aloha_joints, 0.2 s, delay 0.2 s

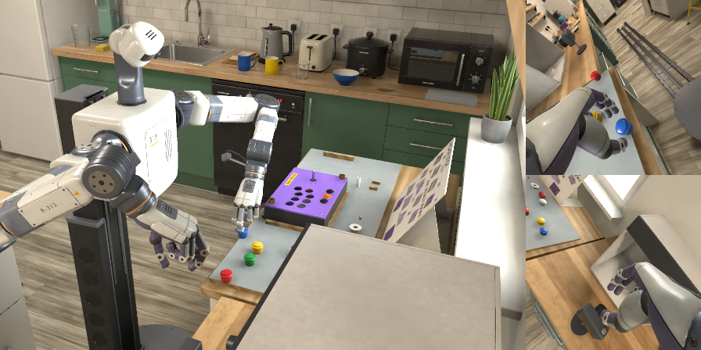R joints 96 96 -65 105 103 -84 -8, 421 -480 317, 0 0 -100, 94 35 0, 35, tips 15 22 124, 23 72 126, 6 72 125, -10 41 66, -21 39 60. L joints 73 52 -88 130 83 -52 -15, 354 69 65, 1 0 -100, 0 100 0, 44, tips 15 -17 124, 24 -76 125, 6 -76 125, -10 -40 66, -21 -39 60. Torso joints 702. Camera 795 -1181 897, -26 85 -45, 95 30 2
[1.273, 0.913, -1.540, 2.277, 1.447, -0.904, -0.259, 0.46, 0.015, -0.017, 0.124, 0.024, -0.076, 0.125, 0.006, -0.076, 0.125, -0.010, -0.040, 0.066, -0.021, -0.039, 0.060, 1.681, 1.668, -1.137, 1.833, 1.804, -1.459, -0.136, 0.36, 0.015, 0.022, 0.124, 0.023, 0.072, 0.126, 0.006, 0.072, 0.125, -0.010, 0.041, 0.066, -0.021, 0.039, 0.060, 0.702]

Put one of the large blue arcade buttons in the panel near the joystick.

[1.248, 0.899, -1.595, 2.252, 1.391, -0.855, -0.265, 0.46, 0.016, -0.017, 0.124, 0.024, -0.076, 0.125, 0.006, -0.077, 0.125, -0.010, -0.041, 0.066, -0.021, -0.039, 0.060, 1.683, 1.666, -1.134, 1.833, 1.804, -1.463, -0.134, 0.37, 0.016, 0.021, 0.125, 0.024, 0.073, 0.126, 0.006, 0.072, 0.125, -0.010, 0.041, 0.065, -0.021, 0.039, 0.060, 0.701]
